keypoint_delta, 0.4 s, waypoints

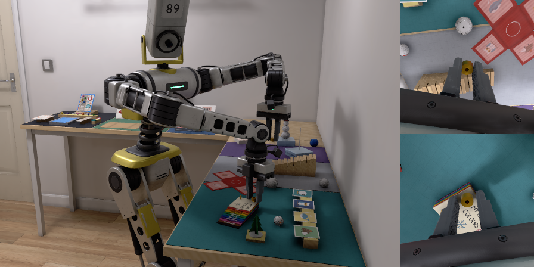R 169 472 1093, 0 100 0, 67 0 -74, 27. L 259 333 1299, 0 100 0, -85 0 53, 17. Base. Camera 512, 0 24 97, 100 0 0

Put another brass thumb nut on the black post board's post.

R500489500 L500500500507500495493500505 B499500500
